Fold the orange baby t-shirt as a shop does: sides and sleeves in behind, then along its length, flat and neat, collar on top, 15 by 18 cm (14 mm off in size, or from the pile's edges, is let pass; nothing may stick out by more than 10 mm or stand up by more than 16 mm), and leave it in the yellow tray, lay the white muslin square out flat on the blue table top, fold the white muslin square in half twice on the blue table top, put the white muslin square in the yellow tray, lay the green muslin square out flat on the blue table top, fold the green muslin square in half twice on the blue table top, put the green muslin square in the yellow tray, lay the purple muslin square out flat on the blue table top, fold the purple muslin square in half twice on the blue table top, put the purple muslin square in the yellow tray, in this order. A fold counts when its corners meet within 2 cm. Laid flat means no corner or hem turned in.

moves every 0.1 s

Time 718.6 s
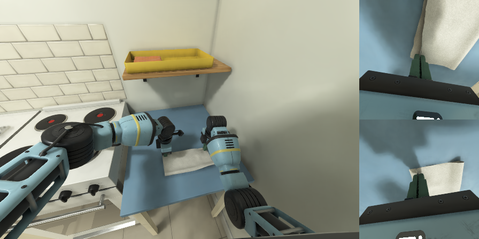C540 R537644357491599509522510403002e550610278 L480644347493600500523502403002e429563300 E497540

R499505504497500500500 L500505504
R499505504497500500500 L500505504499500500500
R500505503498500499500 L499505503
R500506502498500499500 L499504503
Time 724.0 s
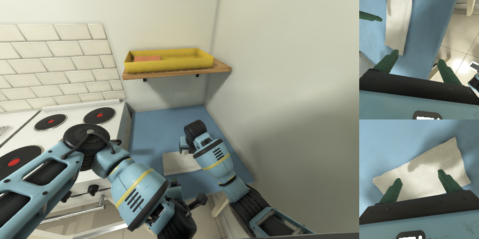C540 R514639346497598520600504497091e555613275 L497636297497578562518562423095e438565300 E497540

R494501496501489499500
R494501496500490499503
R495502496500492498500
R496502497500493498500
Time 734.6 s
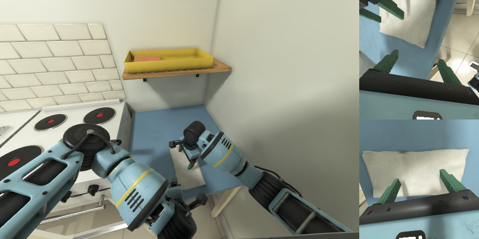C540 R507640337483598506460488591096e572604284 L497636297497578562518562423095e438565300 E497540

R500495506510513504500
R500495505509511504500
R499497504508509503500
hold
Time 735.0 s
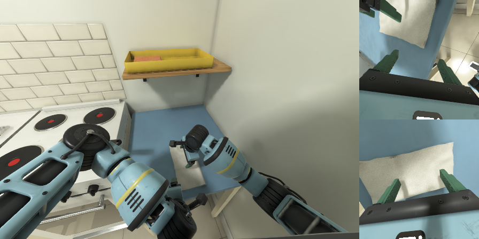C540 R506638339480596520475475594096e575607281 L497636297497578562518562423095e438565300 E497540

R500500501
R501499501500501500500
R500500500
R500500499500500500500
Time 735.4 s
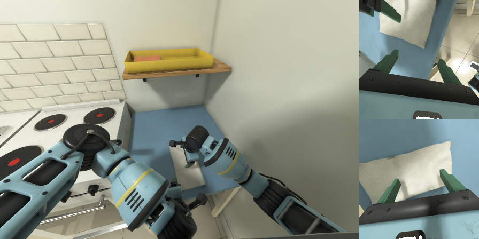C540 R506638340481595524479472594096e575608280 L497636297497578562518562423095e438565300 E497540

hold
R500500500e493505494
Re483513487
Re477516483
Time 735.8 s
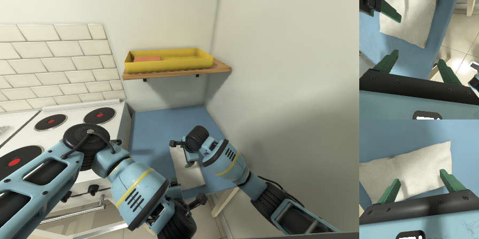C540 R506638340480595524479472594096e572610278 L497636297497578562518562423095e438565300 E497540

R500502499e476516483
Re475513483
Re473512483
Re479507488
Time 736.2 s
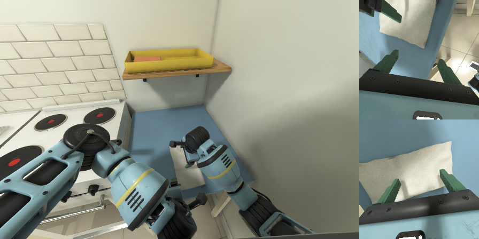C540 R506638340480595524479472594096e561616271 L497636297497578562518562423095e438565300 E497540

hold
R500500500
hold
hold
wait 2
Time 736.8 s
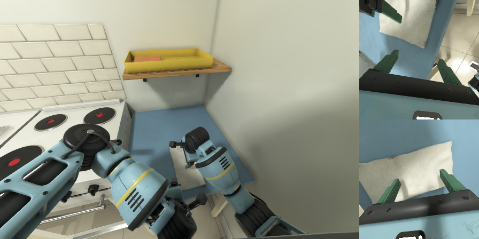C540 R506639340480595524479472594096e559617269 L497637297497578562518562423095e438565300 E497540

hold
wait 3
Re490502495
Re482504491
Re483504492
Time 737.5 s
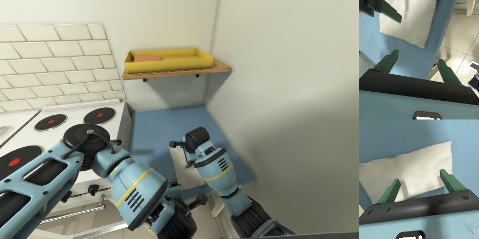C540 R506638340480595524479472594096e555618267 L497637297497578562518562423095e438565300 E497540

hold
hold
hold
R503499496502500500500
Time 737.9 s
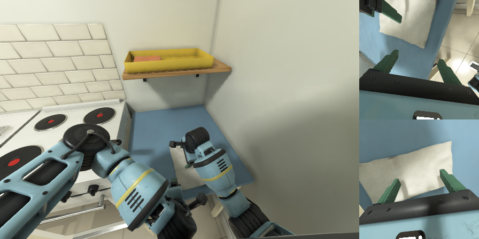C540 R506638340480595524479472594096e553618266 L497636297497578562518562423095e438565300 E497540

R506497492503500501500
R508496489505500501500
R510495487506500501500
R511496485506500502500
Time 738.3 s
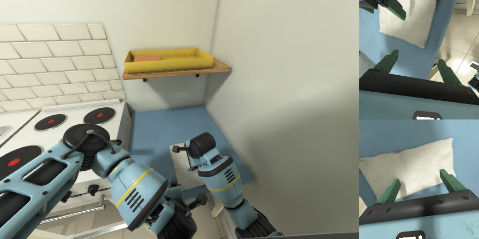C540 R510636334479593531479465591096e557622261 L497636297497578562518562423095e438565300 E497540

R512496484507500502500
R513496482508500502500
R514497479508500502500
R514498477508500502500e517509467
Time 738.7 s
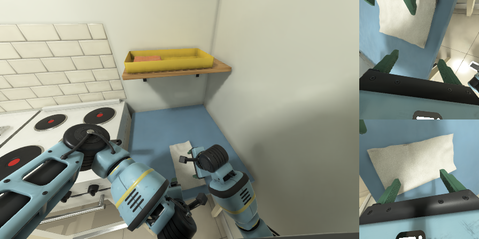C540 R516635326476588542481453586096e565626250 L497636297497578562518562423095e438565300 E497540

R514499476508500501500e518508464 L501500500
R515501474509500501500e522506460 L504501501
R516503471509500502500e525504456 L507503502501500501500
R515504470509500502500e526501454 L510505503502500501500
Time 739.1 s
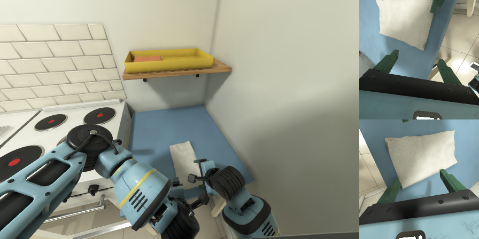C540 R522635316474582552482443580096e574629233 L498637298497578563517562424095e440565300 E497540

R514506472508500502500e524498455 L511507504
R511508478506500502500e520495462 L510508504502500500500
R508511483504500501500e516494470 L508510503502500500503
R506517488e512494476 L506513501
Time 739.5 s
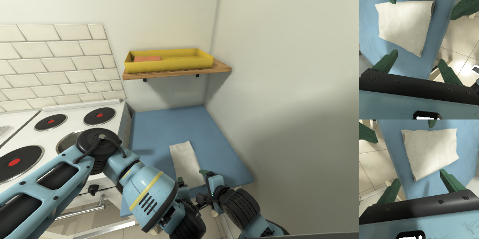C540 R527639305472576559483435574096e583628216 L503641300496576565517565426098e444568299 E497540

R505525491501500500500e510495479 L504516500501500500500
R503527495e507495483 L503518500
R502526497501500500500e505496487 L502519499
R501522499502500500500e504497490 L500518500501500500500
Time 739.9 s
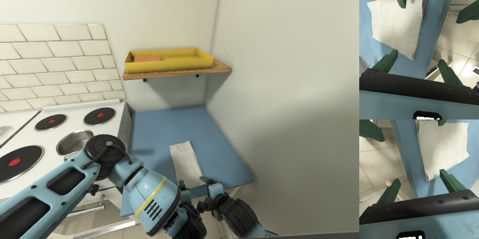C540 R528650304472575560483434574096e586626209 L504649300496575566517565426098e447573297 E497540

R500520500503500501500e502498491 L500517500502500501500
R499515502504500501500e501499493 L500514501503500501500
R499512503503500501500e500499496 L500512502503500500500
Re500499498 L499511502502500500500
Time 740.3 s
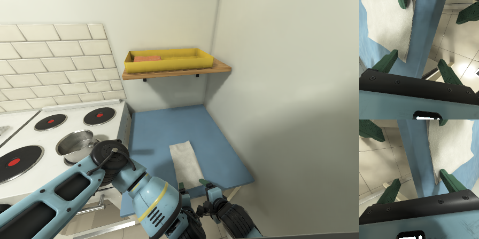C540 R528656304471572564484431571096e587625206 L504654300495573568517568429098e449577296 E497540

R500502501 L500508502502500500500
hold
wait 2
L500501500
L500501500500500500497
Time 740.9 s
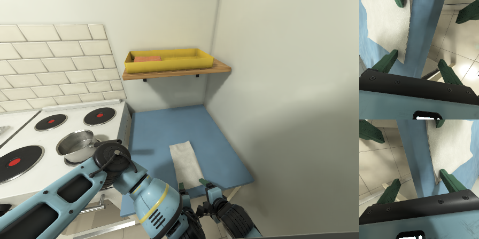C540 R528656305471571564484430570096e587625206 L504657301495571570517570430098e450579295 E497540

R501502499500500500500
R501501499500500500492 L500501498499500500492
R501500498501500500500 L500500497500500500500
R501501496501500500487 L501501495501501501488
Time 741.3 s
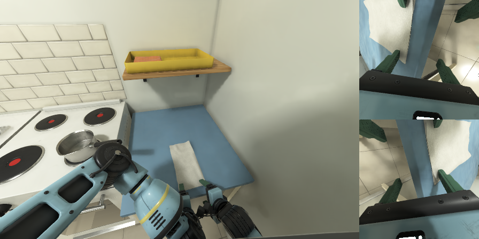C540 R528656305471569566485429569089e587624205 L504656301495570571516571432089e450579295 E497540

R501500495502500500500 L501500495502500501500
R502501493501500500487 L501501493501500500486
R502499493502500500500 L501499494502500500500
R502501493502500500488 L501501492502500501487e502509496
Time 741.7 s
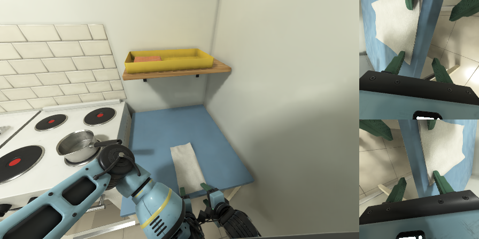C540 R528654303470566569485425564066e588623201 L504654299494565575515575436067e453580294 E497540

R501500494502500501500 L502499493502500501500e501509496
R502501494501500501489 L501501493501500500488e502506497
R502499494502500501500 L501499495501500500500e503503499
R502501494501500500489 L501501494500500501489
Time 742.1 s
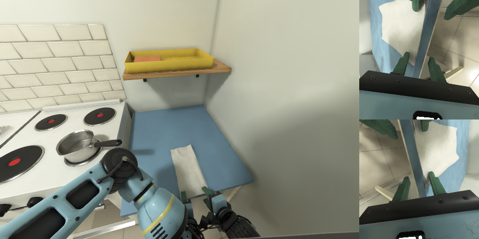C540 R529652301469561573487421560046e589621196 L505653297493561579514579440046e455582292 E497540

R501499495501500500500 L501499494501500500500
R501501495501500500491 L501500494501500500490
R501500496501500500500 L501499495
R501501495500500500493 L500501495500500500493e498506497
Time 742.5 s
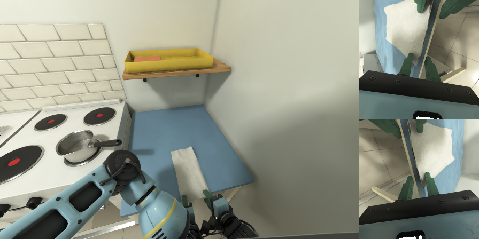C540 R529651299468558575487419557029e589620193 L505651295492558581513581443029e457583292 E497540

R501500496500500500500 L500500496500500500500e497506497
R501501496500500500500 L500500497500500500500
hold
hold
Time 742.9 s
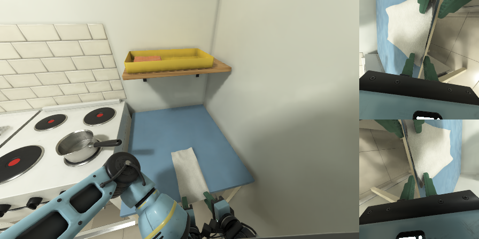C540 R529650298468557576487418556023e590619192 L505650294492557582513582445023e456584291 E497540

hold
R500500501500500500493 L500500501500500500492
R500499502500500500487 L500498501500500500487
R500498502 L500499501
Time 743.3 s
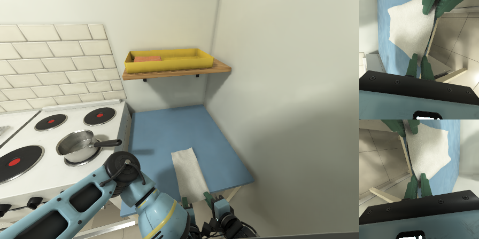C540 R529649299468556577487417555010e590619192 L505649294492556583513583445011e456584291 E497540

R500501500498500500496 L499500501498500500496
R500498502499500500500 L499499502
R500496503500500500495 L500500501
R500496502 L500498500
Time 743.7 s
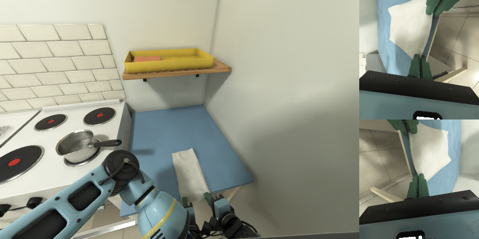C540 R529648299468557576487418556002e590619193 L505648295492557582513582444004e456583292 E497540

R500497501 L500498501
R499498500 L500499501500500500495
R499499500 L500499500
hold
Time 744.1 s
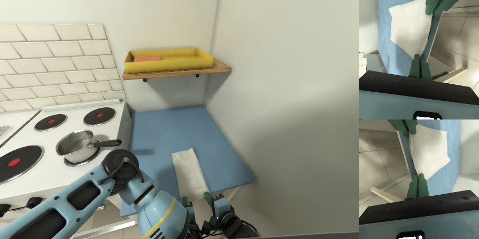C540 R529647299468557576487418556002e590620193 L505647295492557582513582444002e455583292 E497540

hold
hold
R500496500499500500500 L500497501499500500500
R500492501 L500492501498500500500
R500489503498500499500 L499489502497500499500
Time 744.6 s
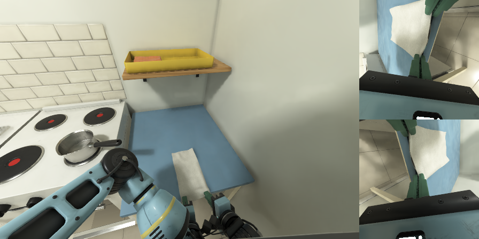C540 R529646299468557576487418556002e590620194 L505646295492558581513581443002e455582293 E497540

R499488503498500499500 L499488503497500499500
R499487504498500500500 L499487505497500499500
R499486505497500500500 L499487505496500499500
R499485507497500499500 L498486506496500499500
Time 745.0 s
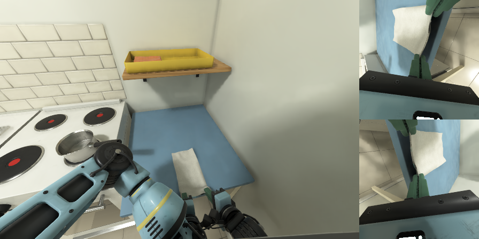C540 R529641300468559574487420559002e590622198 L505641296493562578514578440002e451577295 E497540

R498485508497500499500e491508516 L498485507495500499500
R497484510497500499500 L498484510494500499500
R497483512496500499500 L497484512494500499500e485481508
R496484516495500499500 L497484515494500498500
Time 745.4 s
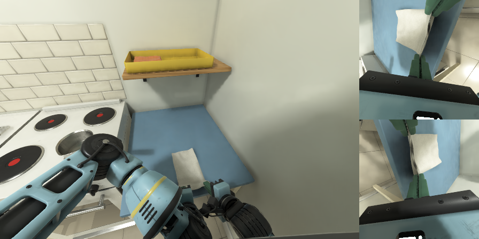C540 R528633305469564571485423563002e586625207 L504633300494569573515572433002e445571298 E497540

R496485518495501499500 L496485517493500498500
R496486519495500499500 L495486518492500498500
R495487519495500499500 L495487519491500498500
R495489521494500499500 L496489521491500498500
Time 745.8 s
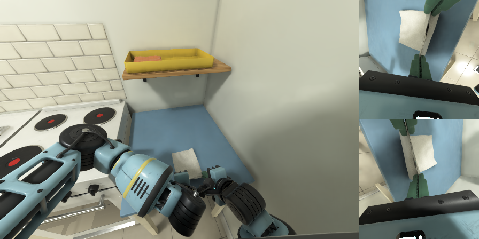C540 R526627311470568567484428567002e581628222 L502628307496575566517565426002e436564300 E497540

R495489523493500499500 L495490523491499499500
R495491524492500498500 L494491524490499499500
R494493525492500498500 L495493524490500498500
R494497524491500498500e480495537 L495496524490500498500e484490499
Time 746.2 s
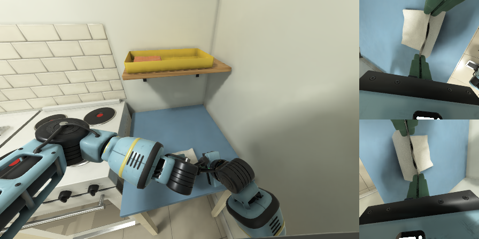C540 R523623323472577558483437575002e574628241 L500623318497585552519552417002e427560300 E497540

R495501524490500498500 L494499524490499498500e487492499
R494504524489500498500 L494503524489499498500
R494506524489500497500 L495507524489500498500
R495508522488500497500 L494509523489500498500
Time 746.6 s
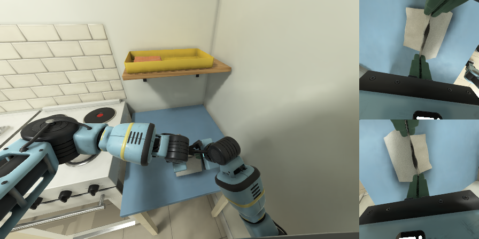C540 R521625333475586545481450584002e566624256 L498624328499592538521537410002e423558300 E497540

R495509520488500497500 L494510522490500498500
R496510519489500497500 L495510520491500498500
R496511518490500498500 L496511518492500498500
R497512516490500498500 L497513516492500499500
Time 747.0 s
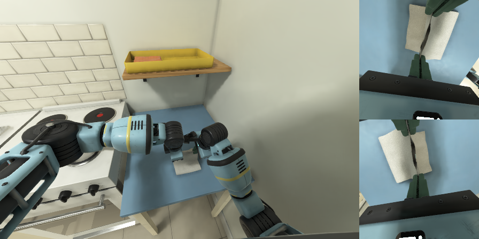C540 R519629342479593530479466592002e562619267 L495628337502597525522524405002e423561300 E497540

R496514514491500498500 L497515515493500499500
R497515513492500498500 L497515513494500498500
R497515512492500498500 L497515512494500498500
R498513510493500498500 L497514511495500499500
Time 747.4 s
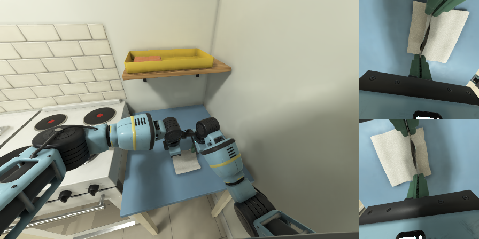C540 R518634347482597518478478595002e558613275 L494634342504599516522514404002e425565299 E497540

R498512509493500499500 L498513509495500499500
R498512507494500499500 L498512507496500499500
R498510507494500499500 L498511506496500499500
R499510505495500498500 L499511505496500499500
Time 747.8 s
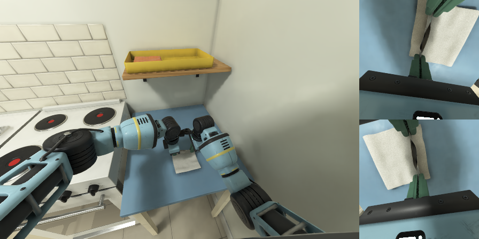C540 R517640351484598507478489597002e556609279 L493640346506600508522506403002e429568299 E497540

R499508504496500499500 L499508505
L499505503499500500500
R500501500
hold
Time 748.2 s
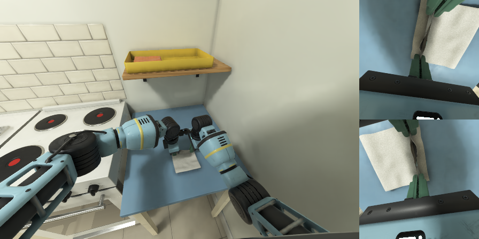C540 R517642352484599504477493597002e555607281 L493643348506600505522504403002e431570299 E497540

hold
R500502501 L500502501499500500500
R500504502499500499500 L500504502
R500505502 L500505501498500499500
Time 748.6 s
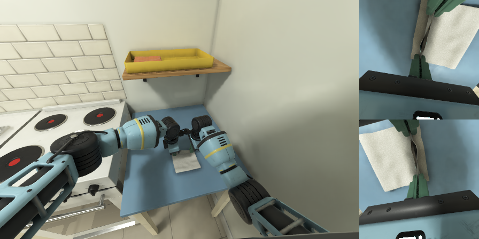C540 R517643352485599504477493597002e555607282 L493643348506600504522503402002e432571299 E497540

R499504502499500500500 L499505502
R499504502 L499505502498500500500
R500503502 L500505502
R500503501
